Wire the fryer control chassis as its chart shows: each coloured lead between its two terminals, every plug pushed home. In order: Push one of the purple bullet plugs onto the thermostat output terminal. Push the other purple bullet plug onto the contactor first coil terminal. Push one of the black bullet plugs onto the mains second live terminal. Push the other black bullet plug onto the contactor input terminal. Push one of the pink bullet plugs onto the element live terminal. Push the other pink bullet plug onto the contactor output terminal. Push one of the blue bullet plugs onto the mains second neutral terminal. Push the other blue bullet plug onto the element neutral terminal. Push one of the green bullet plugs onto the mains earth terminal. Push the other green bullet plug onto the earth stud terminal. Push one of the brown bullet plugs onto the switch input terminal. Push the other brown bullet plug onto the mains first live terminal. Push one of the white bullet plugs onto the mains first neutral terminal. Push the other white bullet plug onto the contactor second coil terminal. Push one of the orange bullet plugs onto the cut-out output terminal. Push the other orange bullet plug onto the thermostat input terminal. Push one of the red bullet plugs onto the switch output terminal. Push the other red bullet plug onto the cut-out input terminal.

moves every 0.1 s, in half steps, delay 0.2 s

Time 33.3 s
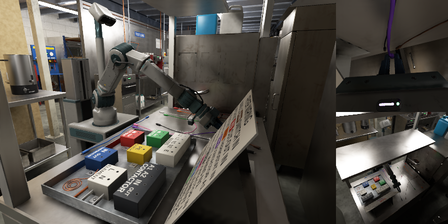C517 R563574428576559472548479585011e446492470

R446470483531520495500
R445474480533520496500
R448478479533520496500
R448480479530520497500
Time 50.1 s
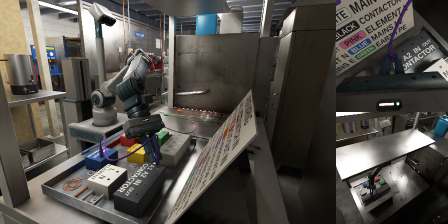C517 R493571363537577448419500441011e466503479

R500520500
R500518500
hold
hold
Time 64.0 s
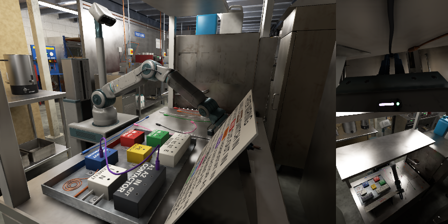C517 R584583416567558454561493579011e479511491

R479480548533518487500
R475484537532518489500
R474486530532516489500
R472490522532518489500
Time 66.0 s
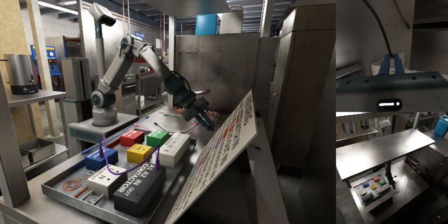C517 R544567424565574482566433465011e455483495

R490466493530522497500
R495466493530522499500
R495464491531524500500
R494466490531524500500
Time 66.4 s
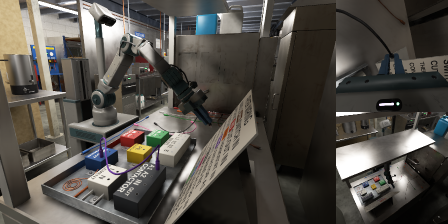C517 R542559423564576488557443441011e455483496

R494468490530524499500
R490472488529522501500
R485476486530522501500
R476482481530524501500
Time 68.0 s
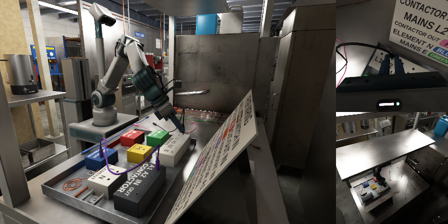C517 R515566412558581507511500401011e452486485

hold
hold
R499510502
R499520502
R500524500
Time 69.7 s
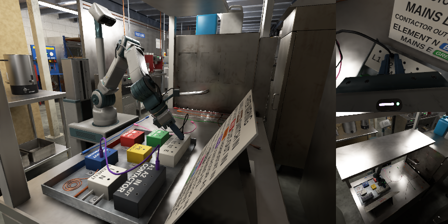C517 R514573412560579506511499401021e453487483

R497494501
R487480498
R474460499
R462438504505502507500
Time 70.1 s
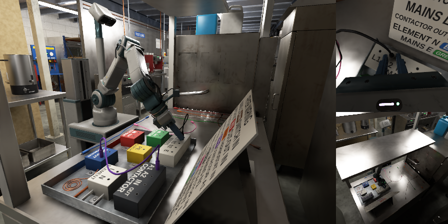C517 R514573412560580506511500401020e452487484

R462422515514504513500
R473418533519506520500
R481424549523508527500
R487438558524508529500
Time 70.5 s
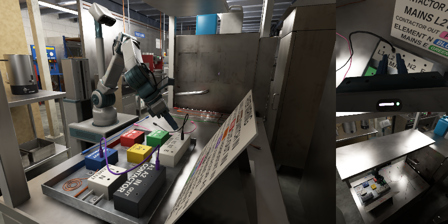C517 R507559414555583510508506401020e448481489

R488450561523510531500
R489464564523510531500
R491474565522510533517
R491488565522510533500e510500516
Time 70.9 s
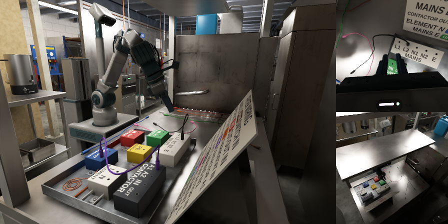C517 R504546426538590521498523403020e448479495

R490498566519510534500
R489510568519510534500
R488522570516512535500
R489534568514512536500
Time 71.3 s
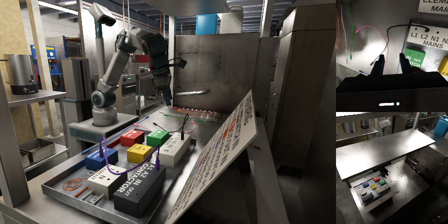C517 R502544442516593533482536408037e451479499

R487540567514510536500
R486548566514510536500
R485554564511510537500
R486554560509510536500
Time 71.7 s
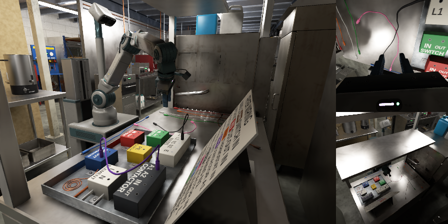C517 R500551455498591541467538414037e456481504

R485552557509510536500
R485550553508510537500
R484546550506508538500
R484542550506506538500
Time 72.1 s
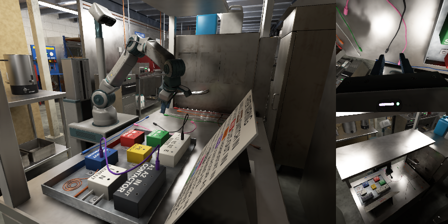C517 R496563467478585549451533420037e463485509

R483536549504506538500
R482532547502508537500
R480530546501506538500
R479530548501504538500e542542536
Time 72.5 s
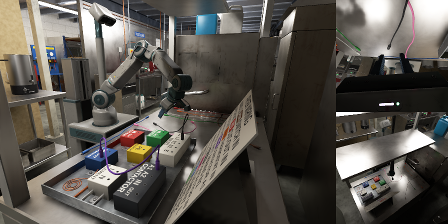C517 R492572479456572553438518424037e471492513

R478530545500504536500e540542537
R481528535499504526500
R484522519499502515500
R491512509501500507500
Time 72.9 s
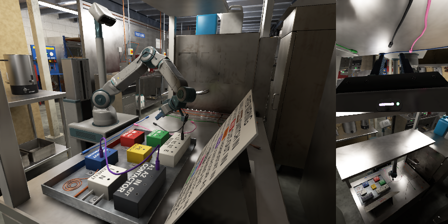C517 R488578488441559555433502426037e479500519

hold
hold
hold
R488514510498496499494e506506521
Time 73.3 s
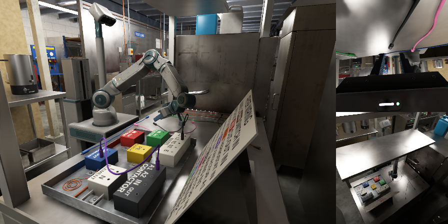C517 R487580489439557555433500426037e480501520

R480526519498490499500e510512538
R479530521500490500500e508512535
R482528514500492500500
R487526509
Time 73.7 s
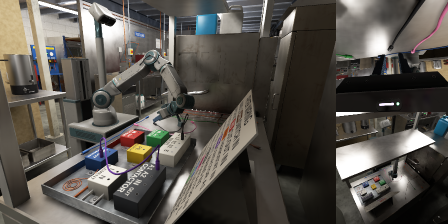C517 R484584493437558552436500423031e481503525

R491522509
R496514505
hold
R498506499501500498470
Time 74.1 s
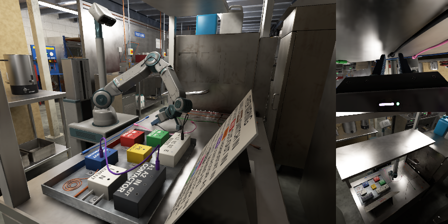C517 R482588494436557551438500422030e482504526

hold
hold
R502506505500500500500
hold
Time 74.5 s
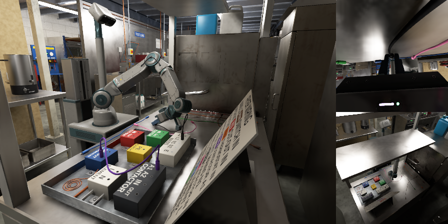C517 R481588493436557551438500422011e482504526

hold
hold
hold
R501484498499500497500
R503458490498500495500
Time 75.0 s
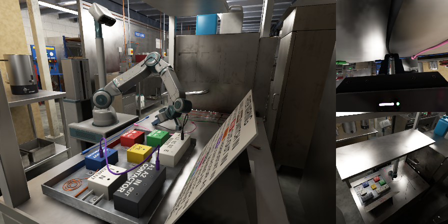C517 R481588493436557551438499422011e482504526

R505436467496500489500
R509432444494500484500e477470487
R510430429492500480500e484478488
R505430425490500480500
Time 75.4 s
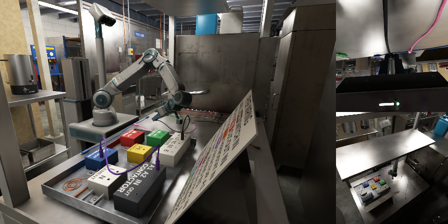C517 R483575485441565549438503422011e478498525

R496430422490498480500
R490430420489498477500
R487432421488498474500
R486434420488498474500
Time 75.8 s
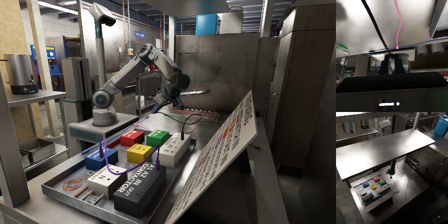C517 R483562471451576543439506421011e472491520

R485440417488498474500
R485446413486498473500
R486454404484498472500
R491464400484498472500
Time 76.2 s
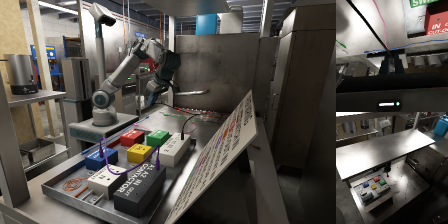C517 R479549453466587535442510419011e464485512

R495476395484498472500
R499482393484496472500
R502488390484496474500e484510432
R502492390485498477500
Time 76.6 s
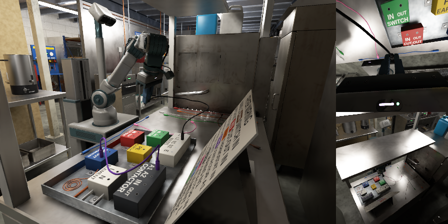C517 R478542428486596523446512416011e460485500

R502492390485498477500
R500492391485498475500
R495488391485498475500
R493484392484498474500
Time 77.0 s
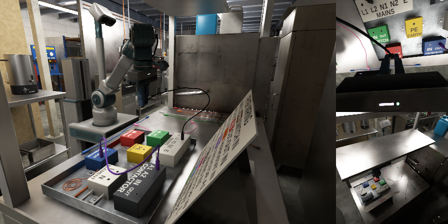C517 R478541408500599514450512415011e457489485

R490480393482496473500
R487480394480496472500
R488486392480496472500
R493494392479498470500
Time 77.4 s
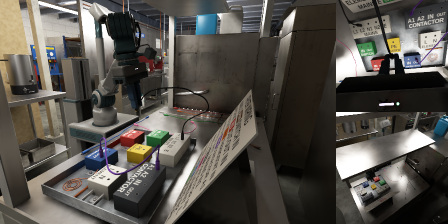C517 R475537385519598502454510412011e449495469

R502514394479498470500
R511534401478496472500
R524558414479496474500
R533572427484498479500
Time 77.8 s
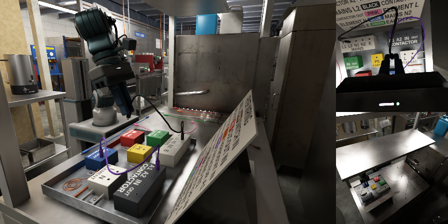C517 R474539363538592488458506410011e440504455

R540582441486500482500
R541584451489500486500
R534576466492500489500
R527564477493500492500
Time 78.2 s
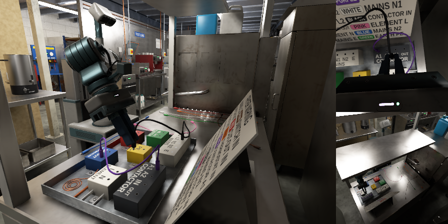C517 R482557348550584479460501409011e440514448

R517548488495500493500
R511534496
R504518500499500497500
hold
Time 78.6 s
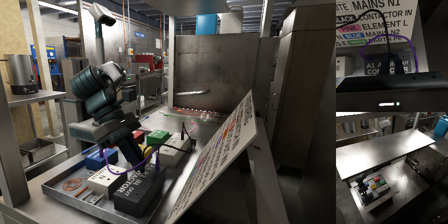C517 R485565346553581477460500409011e442518447

hold
hold
R503512499
R504522500
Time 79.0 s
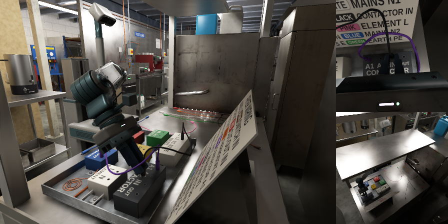C517 R485566346554581476460500409011e442518447

R503524499
R500520500
R498532499
R500542500e503506499
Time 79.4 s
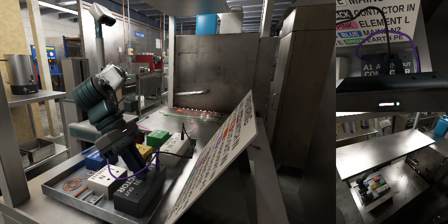C517 R486571346554581476460500408011e443519447

R500540500e501506498
hold
hold
R500514500501500503500
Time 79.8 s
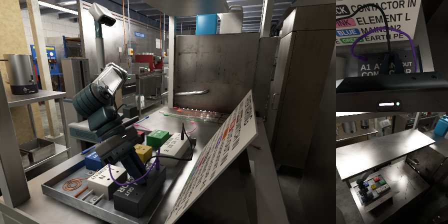C517 R486573346556579475460500408011e443518447

R500504500500500500510
R500502500
R500500500
hold
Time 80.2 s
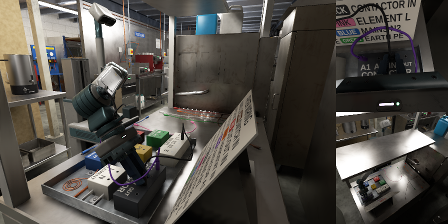C517 R486574346556579475460500409021e443518448

R497494501
R487482505
R475462510
R466438515503500504500
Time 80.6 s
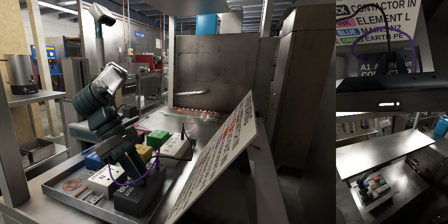C517 R485572346556579475460500408021e443517448

R462422519506500510500
R462412528512500517500
R466412539515502523500
R471428559518502527500
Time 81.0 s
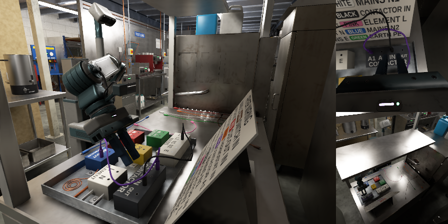C517 R477557350550584479460501409021e440510451

R474450581521502530500
R479470599520502532500
R483488608520502532507
R485498613519502529500
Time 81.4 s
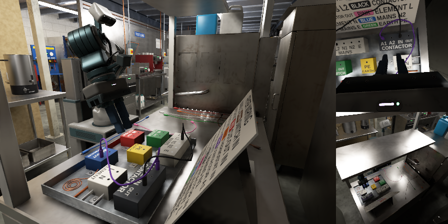C517 R472545366531594490457505410021e444502459

R487506614519502529500
R487508614517502528500e530458579
R489510615516502526500
R487508614516502526500
